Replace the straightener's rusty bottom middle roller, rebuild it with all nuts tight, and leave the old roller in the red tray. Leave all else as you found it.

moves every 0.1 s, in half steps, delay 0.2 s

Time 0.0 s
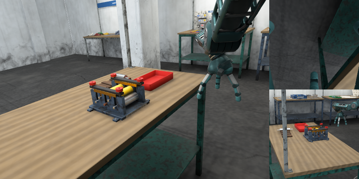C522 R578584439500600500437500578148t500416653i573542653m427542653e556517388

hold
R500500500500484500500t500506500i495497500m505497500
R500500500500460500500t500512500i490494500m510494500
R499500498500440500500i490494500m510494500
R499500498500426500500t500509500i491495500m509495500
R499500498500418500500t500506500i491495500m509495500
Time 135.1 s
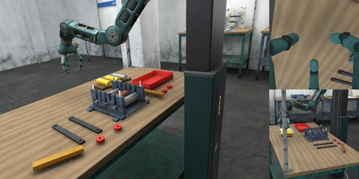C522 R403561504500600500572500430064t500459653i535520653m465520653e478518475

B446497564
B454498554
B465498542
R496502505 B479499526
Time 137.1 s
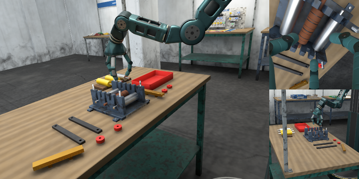C522 R471560464499600501576501435064t500459653i535520653m465520653e547518439

hold
hold
hold
hold
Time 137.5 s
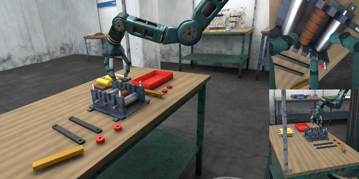C522 R470561464500600500576500435064t500459653i535520653m465520653e546518439

hold
hold
R502516499
R504534495
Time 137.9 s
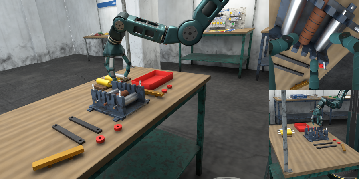C522 R470561464500600500576500435064t500459653i535520653m465520653e547518439

R506558494
R503570493500498500500
R502564496
R501546497
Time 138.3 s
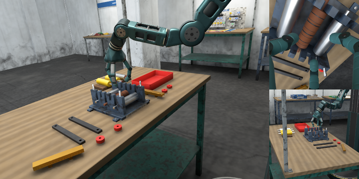C522 R471572463500600500576500435064t500459653i535520653m465520653e548519438

R500522500
hold
hold
R500500500t500494500i492495500m508495500
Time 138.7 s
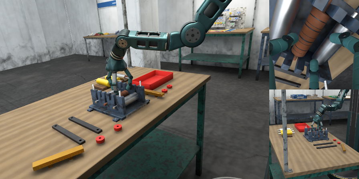C522 R471578462500600500576500436064t500459653i535520653m465520653e549520438

Ri487492500m513493500
Rm512493500
hold
hold
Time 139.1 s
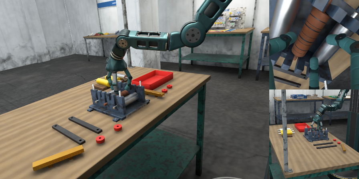C522 R471578462500600500576500436055t500455653i527516653m473516653e549520438

hold
hold
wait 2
R500514500
R500530500
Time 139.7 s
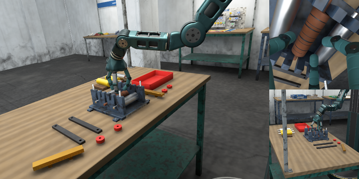C522 R471578462500600500576500436048t500454653i522513653m478513653e549520438

R500542500
R500542500498500501500
R500538500
R500528500
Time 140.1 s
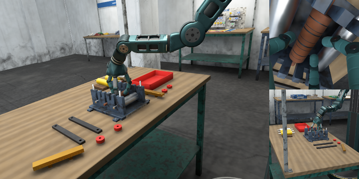C522 R471584462500600500576500436048t500454653i522513653m478513653e549519438

R500516500
hold
hold
hold
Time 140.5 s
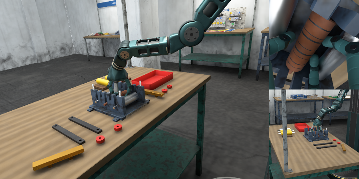C522 R471589462500600500576500436048t500454653i522513653m478513653e548519438

Rt500521500i497498500m503498500
Rt500517503
Rt500527495m503498500
Rt500536485i494497499m505497499
Ri492495498m508495498
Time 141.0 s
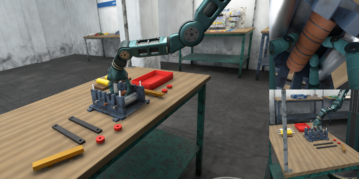C522 R470589463500600500577500436043t500461655i522513653m478513653e548519438

Ri488493495m511493496
Ri485491493m514492494
Ri483490491m517490492
Ri481489491m519489491
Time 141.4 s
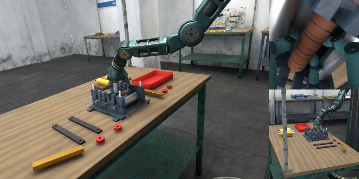C522 R470589463500600500576500436042t500463654i522513654m478513654e548519438

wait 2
R503498498
R502492499
R502478499
R502458499
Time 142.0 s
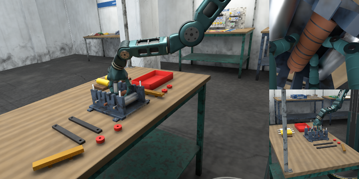C522 R470589463500600500576500436041t500462654i521512653m479512653e548519438

R502438499
R501424497
R502428499
R502432499
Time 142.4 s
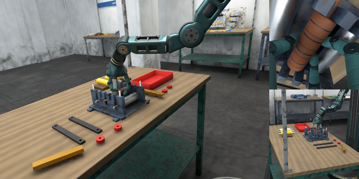C522 R470581463501600499576499436040t500462654i521512653m480512653e549520438

R501452497
R501470497
hold
hold
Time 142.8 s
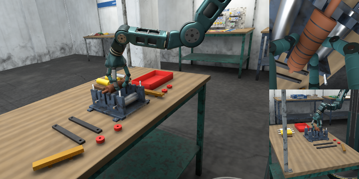C522 R471573462501600499577499436040t500462654i521512653m480512653e549520438

R498470501
R503452508501502502500
R519450533501506502500
R544466562501508502500
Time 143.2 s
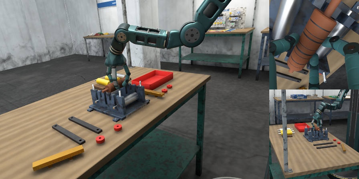C522 R471571463500600499576499436040t500462654i520512653m480512653e549520438

R559482581501510502500
R560488587501512502500
R560492587500514500500
R558494587500514500500
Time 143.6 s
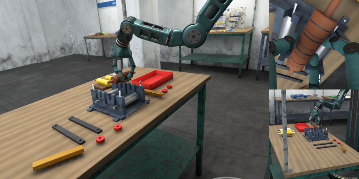C522 R480566478500600499571500430040t500462654i521512653m480512653e554522444

R557498585503514501500
R555504583503514501500
R557512582501514502500
R557520582501514502500
